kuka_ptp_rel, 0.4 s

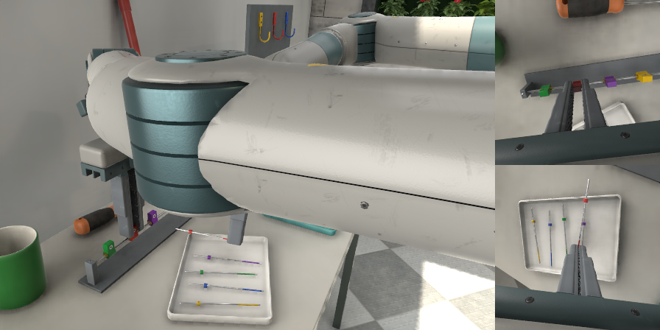R joints 87 41 -99 111 -90 62 -118, 564 -109 53, 2 33 -94, 12 -94 -32, 1. L joints 85 -5 -91 45 87 -86 41, 739 -65 58, 0 0 -100, -15 -99 0, 14. Torso joints 665. Camera 401 396 426, 26 -87 -41, -95 -30 5

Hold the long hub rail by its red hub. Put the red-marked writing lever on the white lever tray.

R: PTP_REL {A1 2.68, A2 -4.11, A3 -4.84, A4 2.18, A5 -4.28, A6 9.13, A7 0.79}
R: GRIP(0.3)
L: GRIP(0.4)
